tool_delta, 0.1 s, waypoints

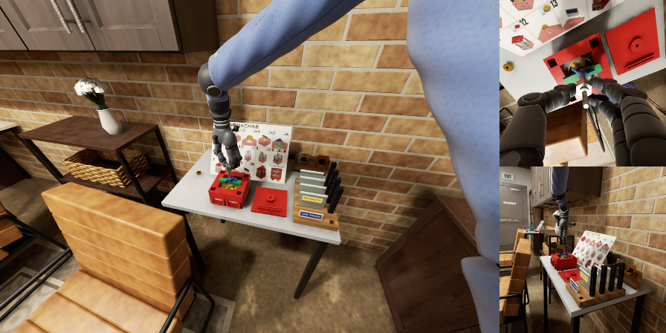R -98 428 580, 3 100 -3, 76 -4 -65, 13, tips 0 -20 176, 15 21 178, -15 12 175. Base. Head 4 37. Camera 586, 0 60 80, 100 1 0

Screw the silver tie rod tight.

R503499500500497574487t500516493i500485495m500496498 B500500500 E499500
